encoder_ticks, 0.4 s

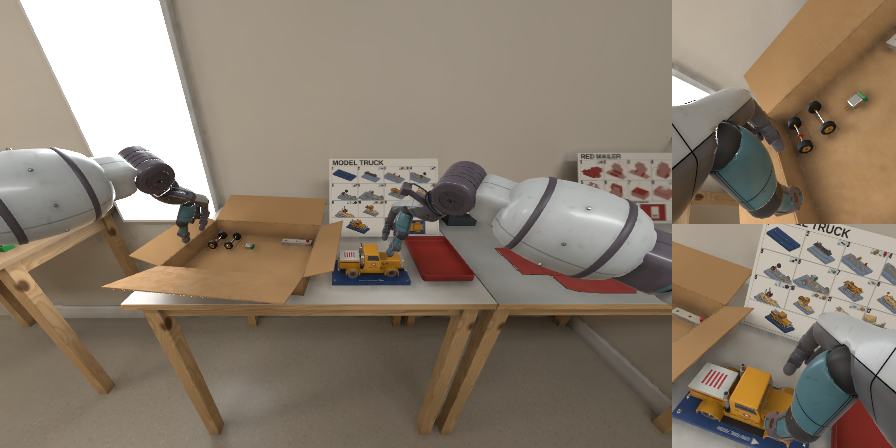R joints 112 51 -70 105 64 -64 62, 828 -148 114, 0 34 -94, 100 0 0, 35, tips 22 19 153, 22 96 154, 9 54 93. L joints -49 122 85 86 67 -62 24, 902 438 109, 1 23 -97, -99 11 1, 33, tips 22 -21 153, 22 -95 155, 9 -54 93. Torso joints 294. Base. Head 0 28. Camera 266 0 471, 88 0 -47, 0 -100 0
3322,2633,1248,3248,2776,1318,2748,35,22,19,153,22,96,154,9,54,93,1493,3436,3020,3030,2807,1348,2321,33,22,-21,153,22,-95,155,9,-54,93,294,0,0,2048,2047,2366

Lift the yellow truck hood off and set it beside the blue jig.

3323,2633,1248,3249,2777,1317,2748,35,22,19,153,22,96,155,8,54,93,1499,3438,2936,3032,2792,1424,2359,34,22,-20,153,21,-95,155,9,-55,93,292,0,0,2048,2048,2366
